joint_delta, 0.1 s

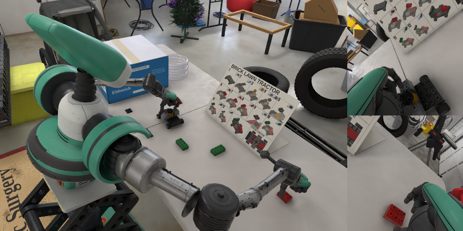R joints 89 79 -89 80 80 -41 13, 595 -526 788, -1 -1 -100, 99 -13 -1, 35, tips 15 13 124, 15 81 126, 6 43 74, -10 40 66, -22 39 60. L joints 62 47 -57 116 37 -77 50, 555 128 806, 0 0 -100, -99 14 0, 24, tips 16 -20 107, 16 -74 108, 6 -43 69, -10 -40 61, -22 -40 54. Torso joints 172. Base. Camera -144 -707 1629, 52 60 -62, 76 -65 1

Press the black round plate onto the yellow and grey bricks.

R500500500500500500500501t500500500i500500500m500500499r500500500l500501500 L504499504502505493499499t500499499i500499500m500500504r500499504l500500503 B500500500
